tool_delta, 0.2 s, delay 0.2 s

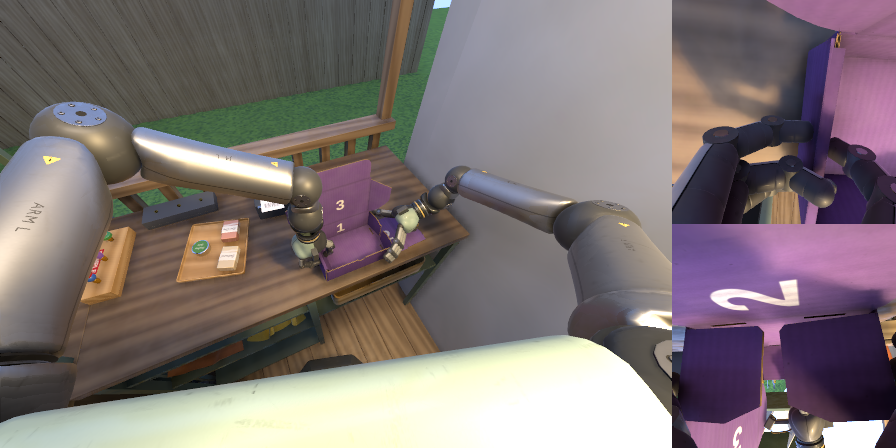R 126 612 411, -82 50 -26, 31 1 -95, 126, tips 0 -94 132, 23 91 135, 0 92 134, -23 92 134. L -74 604 320, -3 100 7, 92 1 38, 5, tips 0 45 142, 23 12 126, 0 21 98, -23 13 126. Base. Head -7 53. Camera 655, 0 80 60, 100 0 0

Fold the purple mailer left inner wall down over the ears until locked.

R500500500t500499500i500501499m500501500r500500500 L500500502490500499495t500484498i500510490m500500501r500510490 B500500500 E499501
